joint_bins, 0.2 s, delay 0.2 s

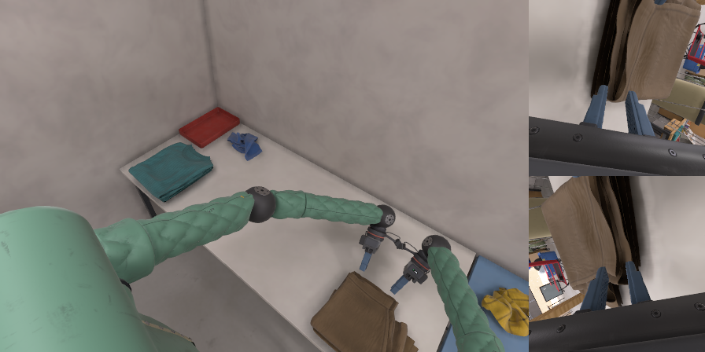R joints 61 33 -79 61 101 -107 -57, 792 -274 78, -69 17 -71, 72 0 -70, 26. L joints 66 0 -89 42 110 -98 -44, 796 -147 78, -68 -17 -71, -72 0 70, 26. Torso joints 862. Base. Camera 169 -190 1124, 51 45 -73, 66 -75 0

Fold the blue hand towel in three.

132 133 129 138 120 136 137 60 135 138 124 147 123 141 142 61 128 128 128 128
